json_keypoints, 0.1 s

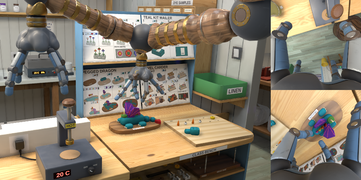R 723 -261 1036, -1 0 -100, 87 -49 -1, 38, tips 0 -29 179, 142 0 161, -1 29 179, -146 0 158. L 675 449 1257, 0 0 -100, 0 -100 0, 195, tips 0 110 179, 110 0 179, 0 -110 179, -110 0 179. Base. Camera -66 1055 1490, 51 -82 -26, -84 -54 4
{"right": {"points": [723.8, -261.7, 1156.4, 697.5, -247.0, 1036.6, 748.3, -275.3, 1036.1], "thumb": [0.0, -28.8, 178.9], "index": [141.6, 0.0, 161.5], "middle": [-0.6, 28.9, 178.8], "ring": [-145.8, 0.2, 157.5]}, "left": {"points": [675.6, 448.6, 1377.1, 675.2, 340.9, 1257.0, 675.4, 556.3, 1257.1], "thumb": [0.0, 109.8, 178.8], "index": [109.7, 0.0, 178.8], "middle": [0.0, -109.8, 178.8], "ring": [-109.8, 0.0, 178.8]}, "base": [0.0, 0.0, 0.000]}

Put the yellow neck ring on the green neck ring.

{"right": {"points": [690.7, -302.3, 1155.9, 663.8, -288.0, 1036.3, 714.4, -316.5, 1035.6], "thumb": [0.0, -28.9, 178.9], "index": [144.7, 0.0, 158.4], "middle": [-0.5, 28.2, 178.7], "ring": [-146.0, 0.2, 157.3]}, "left": {"points": [675.7, 448.3, 1377.3, 675.5, 340.7, 1257.2, 675.6, 556.1, 1257.4]}, "base": [0.1, 0.1, 0.000]}
